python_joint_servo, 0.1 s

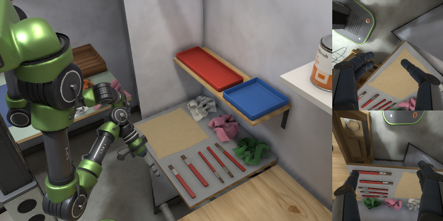R joints -34 -23 126 -45 -111 -70, 324 -167 1025, 21 -2 -98, -7 100 -4, 126, tips 0 -75 146, 12 74 147, -12 74 147. L joints -26 -18 120 -35 -74 -123, 396 139 1003, 8 -1 -100, 87 48 7, 59, tips 0 39 145, 12 -38 147, -12 -38 147. Torso joints 816. Base. Camera -39 -936 1997, 41 65 -64, 81 -58 -7
right.servo_j([-0.587, -0.394, 2.203, -0.785, -1.940, -1.229])
right.gripper.move(0.126)
right.move_thumb(0.000, -0.075, 0.146)
right.move_index(0.012, 0.074, 0.147)
right.move_middle(-0.012, 0.074, 0.147)
left.servo_j([-0.452, -0.318, 2.087, -0.604, -1.287, -2.141])
left.gripper.move(0.059)
left.move_thumb(0.000, 0.039, 0.145)
left.move_index(0.012, -0.038, 0.147)
left.move_middle(-0.012, -0.038, 0.147)
torso.move(0.816)
base.move(0.000, 0.000, 0.000)

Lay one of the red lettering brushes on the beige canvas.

right.servo_j([-0.585, -0.392, 2.200, -0.784, -1.939, -1.230])
left.servo_j([-0.440, -0.347, 2.108, -0.604, -1.280, -2.139])
left.gripper.move(0.060)
base.move(0.005, -0.003, -0.005)
